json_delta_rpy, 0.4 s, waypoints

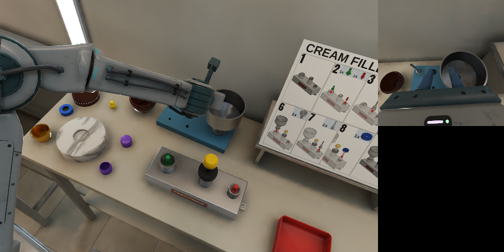R 727 -45 189, 70 14 -70, 19 -98 -2, 40. Camera 219 -242 765, 53 26 -81, 51 -86 6

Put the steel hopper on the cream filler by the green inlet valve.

{"arm": {"position": {"x": 16.8, "y": 3.6, "z": -29.1}, "rotation": {"roll": -0.3, "pitch": 0.5, "yaw": 0.4}}}
